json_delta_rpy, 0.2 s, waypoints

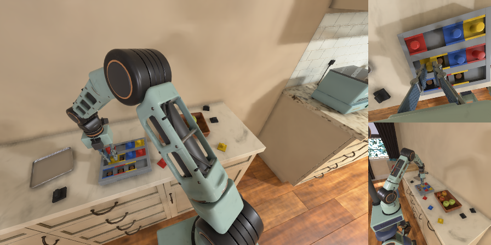R 462 334 61, 1 0 -100, 1 -100 0, 18. Base. Camera -1 110 637, 70 -22 -68, -30 -95 0

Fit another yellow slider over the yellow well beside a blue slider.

{"arm": {"position": {"x": 0.1, "y": -25.9, "z": -1.0}, "rotation": {"roll": -0.2, "pitch": 0.0, "yaw": 0.0}, "grip": 0.06}}
